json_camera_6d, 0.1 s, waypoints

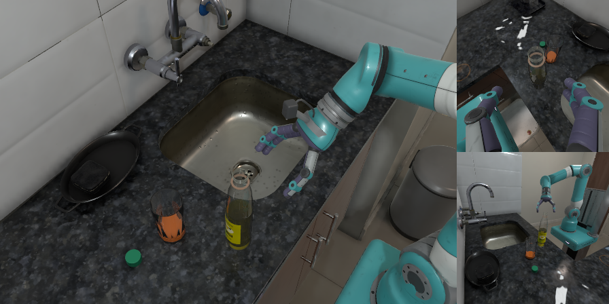R 83 28 747, -64 67 37, -34 -68 65, 92, tips 0 -53 122, 10 53 123, -10 53 123. Camera 1685, -1 -64 -77
{"arm": {"position": [0.083, 0.028, 0.747], "rotation": [-0.694, -0.292, -0.659, -0.336, -0.678, 0.654], "gripper": 0.092, "thumb": [0.000, -0.053, 0.122], "index": [0.010, 0.053, 0.123], "middle": [-0.010, 0.053, 0.123]}}

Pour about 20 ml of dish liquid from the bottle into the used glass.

{"arm": {"position": [0.084, 0.037, 0.773], "rotation": [-0.537, -0.412, -0.737, -0.411, -0.635, 0.654], "gripper": 0.092, "thumb": [0.000, -0.054, 0.122], "index": [0.010, 0.052, 0.123], "middle": [-0.010, 0.052, 0.123]}}
